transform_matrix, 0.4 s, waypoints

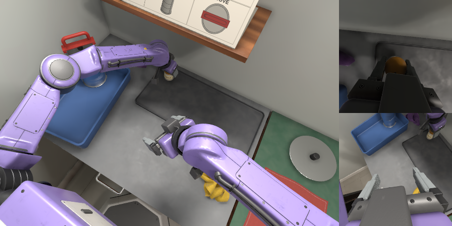R 395 35 266, 17 59 -79, 96 -28 0, 94. L 732 216 60, 42 -2 -91, -4 -100 0, 51. Base. Camera 219 -79 798, 40 22 -89, 55 -84 4
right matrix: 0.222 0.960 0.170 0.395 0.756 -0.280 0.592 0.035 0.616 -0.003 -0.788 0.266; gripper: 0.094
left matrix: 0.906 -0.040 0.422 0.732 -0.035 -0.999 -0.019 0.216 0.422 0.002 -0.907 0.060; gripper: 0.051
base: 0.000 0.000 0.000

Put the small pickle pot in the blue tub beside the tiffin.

right matrix: 0.222 0.960 0.170 0.394 0.756 -0.280 0.592 0.035 0.616 -0.003 -0.788 0.266
left matrix: 0.822 0.421 0.383 0.655 0.381 -0.907 0.180 0.270 0.423 -0.002 -0.906 0.113; gripper: 0.040
